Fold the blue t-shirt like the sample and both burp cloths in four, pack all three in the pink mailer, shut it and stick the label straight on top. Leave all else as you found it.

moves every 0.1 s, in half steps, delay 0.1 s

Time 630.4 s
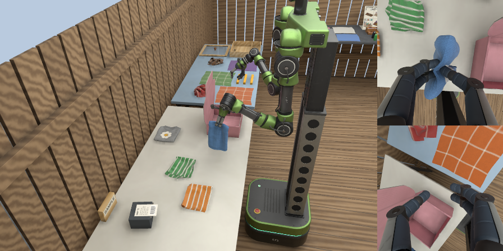C535 R576767786466592517591528529040t500471646i512528646m488528647e638755707 L530774633470595508525499597000t500507640i512491644m488490644e619755592

hold
hold
hold
hold
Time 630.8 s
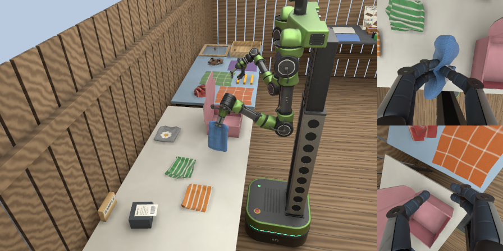C535 R577767786466592518591528529040t500471646i512528646m488528647e638755707 L530774633470595508525499597000t500507640i512491644m488490644e619755592

L501498498
hold
hold
hold
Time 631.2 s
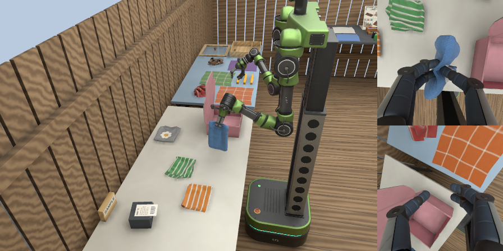C535 R577767786466592518591528530040t500471646i512528646m488528647e638755707 L530774633470595508525499597000t500507640i512491644m488490644e619755592

hold
hold
hold
hold
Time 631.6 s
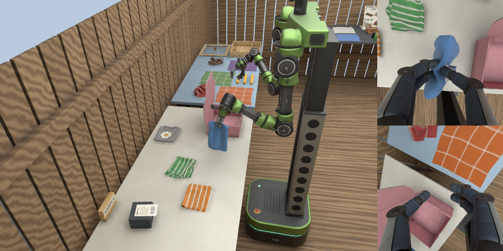C535 R577767786466592518591528529040t500471646i512528646m488528647e638755707 L530774633470595508525499597000t500507640i512491644m488490644e619755592

hold
hold
hold
hold
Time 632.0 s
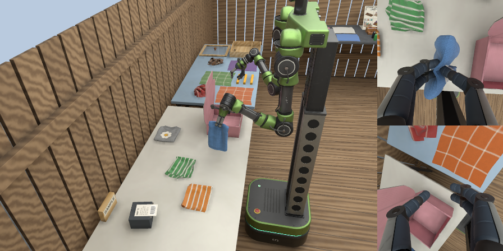C535 R577767786466592518591528529040t500471646i512528646m488528647e638755707 L530774633470595508525499597000t500507640i512491644m488490644e619755592

hold
hold
hold
hold
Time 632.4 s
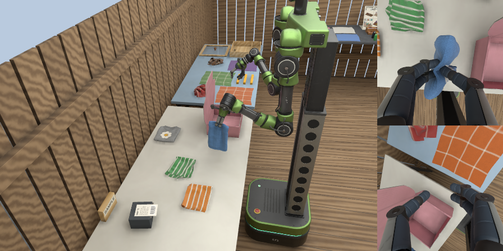C535 R577767786466592518591528529040t500471646i512528646m488528647e638755707 L530774633470595508525499597000t500507640i512491644m488490644e619755592

hold
hold
hold
hold
hold
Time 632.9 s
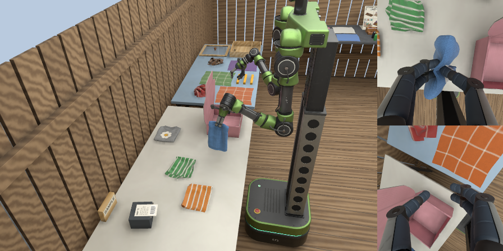C535 R577767786466592518591528529040t500471646i512528646m488528647e638755707 L530774633470595508525499597000t500507640i512491644m488490644e619755592

hold
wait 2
R504498500 L505492510
R505496503 L508484526
R509494508 L512472545
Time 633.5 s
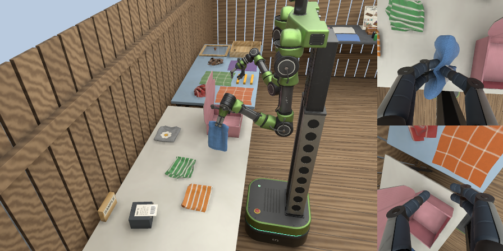C535 R577767786466592518591528530040t500471646i512528646m488528647e638755707 L530773634470595508525499597000t500507640i512491644m488490644e618755592

R509494512 L515462560498500499500
R512494514 L518456570
R512494514 L520456575
R512492514 L522460576
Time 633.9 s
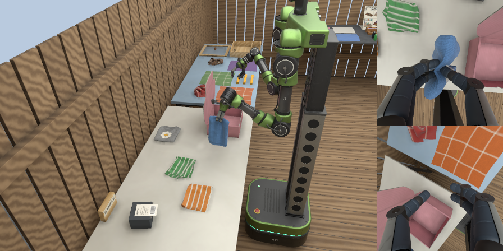C535 R578767788466592517591528529040t500471646i512528646m488528647e637755709 L532767644471595507525500597000t500507640i512491644m488490644e613755594

R511492516 L522464576
R513492517 L522470576501500498500
R513494517 L522476576
R513494517 L522484576
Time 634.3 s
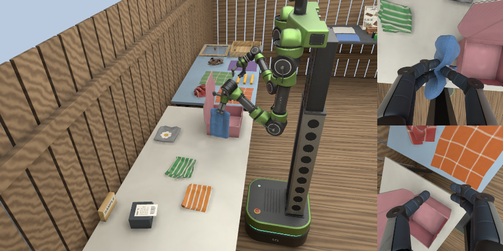C535 R580766791466592518591528529040t500471646i512528646m488528647e637754711 L535762657471595507525500597000t500507640i512491644m488490644e607755597

R513494517 L523490577
R515494518 L523494577
R516494519 L524496580
R515494521 L524498580
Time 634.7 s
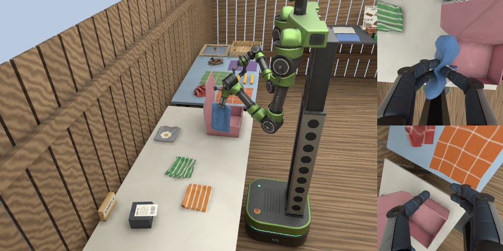C535 R582765795466592517591528529040t500471646i512528646m488528647e636754714 L538760670472596507525500597000t500507640i512491644m488490644e603754602

R516494524 L524498580
R515494525 L524498580
R517494526 L524498580
R517492526 L524498580
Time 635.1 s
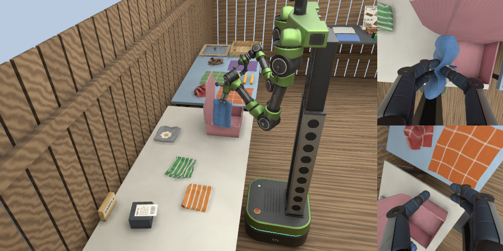C535 R584764798466592517591528529040t500471646i512528646m488528647e636753717 L541760682472596507524500597000t500507640i512491644m488490644e601753607

R517494526 L524498580
R518494525 L526498581
R518494525 L526498581
R518494525 L526498581
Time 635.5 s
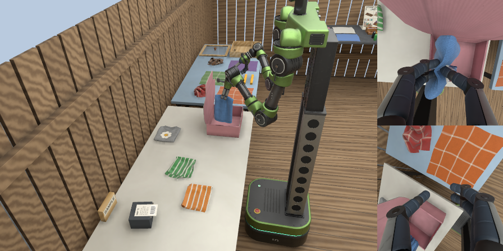C535 R586764804466592517591528530040t500471646i512528646m488528647e636752722 L545760698472596507525500597000t500507640i512491644m488490644e598751616

R515494525 L525496583
R514494523 L525498583
R514496520 L526498581
R513496517 L526498581
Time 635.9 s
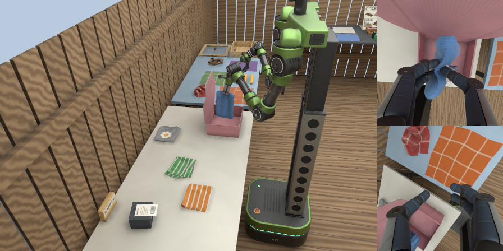C535 R589763808466592517591528529040t500471646i512528646m488528647e636751726 L549760712472596507525500597000t500507640i512491644m488490644e596748625

R511496516 L524496580
R511496513 L524496580
R508496510 L524496580
R506496506 L526498581
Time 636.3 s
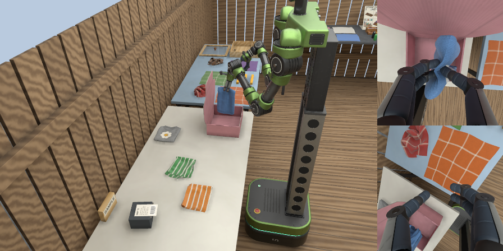C535 R590763811466592517591528530040t500471646i512528646m488528647e636751728 L552760725472596507525500597000t500507640i512491644m488490644e595745632

R505496503 L524498580
L525500578
L523502575
R501498498 L517502553
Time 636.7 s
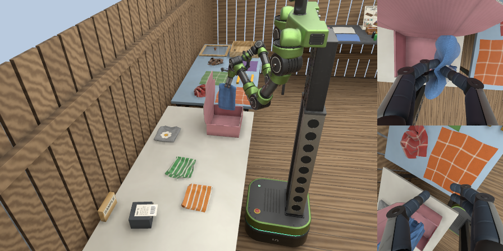C535 R591763813466592517591528529040t500471646i512528646m488528647e636750729 L556760740472596507525500597000t500507640i512491644m488490644e594738644

L509500527
hold
hold
hold
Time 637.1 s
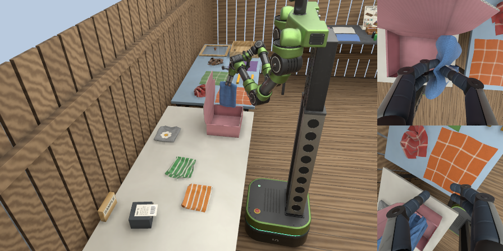C535 R591763813466592517591528529040t500471646i512528646m488528647e636750729 L557761746472596507525500597000t500507640i512491644m488490644e594737647

hold
hold
hold
R500496496
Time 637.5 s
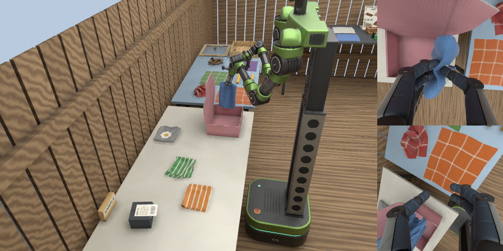C535 R591763813466592517591528529040t500471646i512528646m488528647e636750729 L557761745472596508525500597000t500507640i512491644m488490644e594737647

R500496496
hold
hold
hold
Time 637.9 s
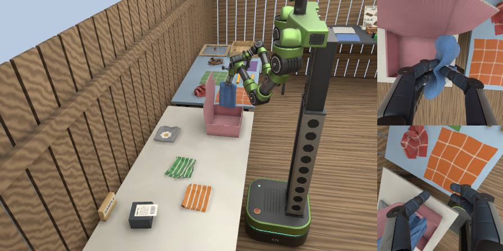C535 R591763812466592517591528530040t500471646i512528646m488528647e636750729 L557761745472596508525500597000t500507640i512491644m488490644e594737647

hold
hold
hold
L509502524
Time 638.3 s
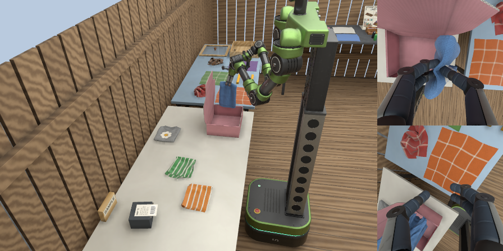C535 R591763812466592517591528529040t500471646i512528646m488528647e636750729 L557761746472596507525500597000t500507640i512491644m488490644e594737647

L517508550
L524514573
L524516576
L521514566
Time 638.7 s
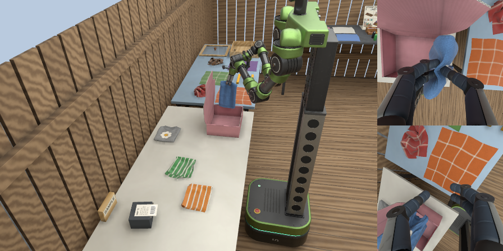C535 R591762812466592518591528530040t500471646i512528646m488528647e636750729 L559762752472596507525500597000t500507640i512491644m488490644e595733651

L517510550
L511512528503502499500
L505518510505502499500
L503528499
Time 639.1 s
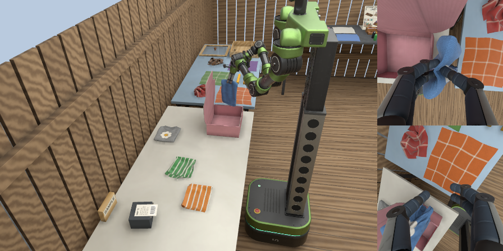C535 R591763813466592517591528529040t500471646i512528646m488528647e636751729 L562765762472596507525500597000t500507640i512491644m488490644e595728658

L501538494508500498500
L500542493508500498500
L499540490511502497500
L498534487511502497500
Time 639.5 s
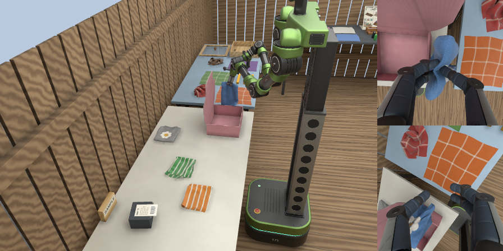C535 R591763812466592517591528530040t500471646i512528646m488528647e636751729 L562770762473596511525496597000t500507641i512491644m488490644e595730656

L497528482511502497500
L496526476511502497500t500486493
L494522468510502499500
L492520460510502499500
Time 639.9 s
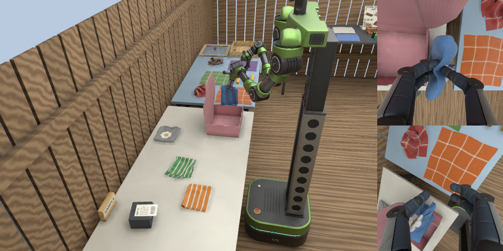C535 R591763813466592517591528529040t500471646i512528646m488528647e636751729 L561776760474595517526490596000t500507641i512491644m488490644e595734651

L490518454510502499500m500514494
L488518451509502496500
L488518451509500496500
L490518452509500496500
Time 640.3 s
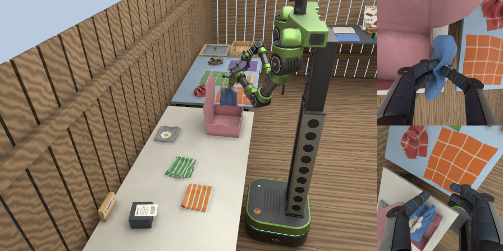C535 R591763812466592517591528529040t500471646i512528646m488528647e636750729 L559780753476594523527484595000t500507641i512491644m488491644e596741641

L490518454511500497500
L489520456508502498500
L491522457508502498500
L492524460
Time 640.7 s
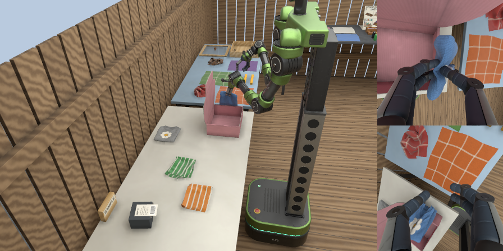C535 R591763812466592517591528529040t500471646i512528646m488528647e636750729 L557783746477593528527478594000t500507641i512492644m488491644e597745632

L492524460505500499500
L492524463505500499500
L491524462505502499500
L491524462507502500500t500485493
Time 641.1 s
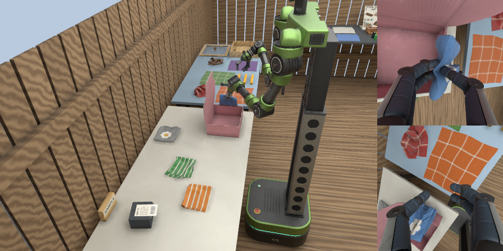C535 R591763812466592517591528529040t500471646i512528646m488528647e636750729 L556788740478593531527475593000t500507641i512492644m488491644e598748626

L492526463507502500500
L492526463507500500500m500514494
L492526463505500499500m500515493
L494522468505500499500t500485492i500515493
